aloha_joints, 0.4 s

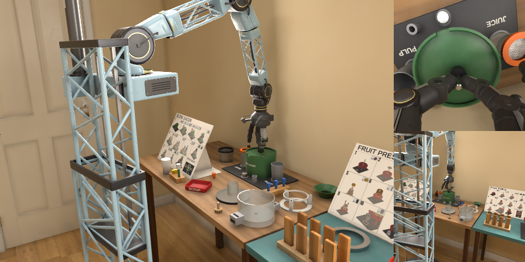R joints 12 65 6 97 -13 18 -54, 722 -71 161, 3 3 -100, 54 84 4, 3, tips 0 -16 174, 30 96 176, 0 10 177, -30 95 176. Torso joints 845. Camera -668 -1169 707, 64 73 -25, 74 -67 -5
[0.209, 1.132, 0.113, 1.687, -0.221, 0.306, -0.949, 0.02, 0.000, -0.016, 0.174, 0.030, 0.096, 0.176, 0.000, 0.010, 0.177, -0.030, 0.095, 0.176, 0.845]

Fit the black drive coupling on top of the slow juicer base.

[0.236, 1.143, 0.148, 1.677, -0.303, 0.320, -1.069, 0.00, 0.000, 0.009, 0.162, 0.030, 0.095, 0.176, 0.000, -0.028, 0.153, -0.030, 0.094, 0.176, 0.845]
